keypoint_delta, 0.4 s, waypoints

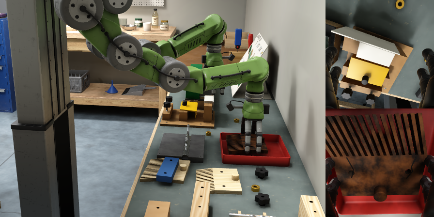R 310 573 1349, 0 100 0, 8 0 100, 126, tips 18 -75 145, 18 75 145, -18 75 145, -18 -75 145. L 211 476 1689, 0 100 0, 20 0 -98, 126, tips 18 74 147, 18 -74 147, -18 -74 147, -18 74 147. Base. Camera 620, 0 32 95, 100 -1 0

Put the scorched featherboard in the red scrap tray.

R500527499502501509501500494t500532506i500450505m500451506r500550505 L500500500 B500500500
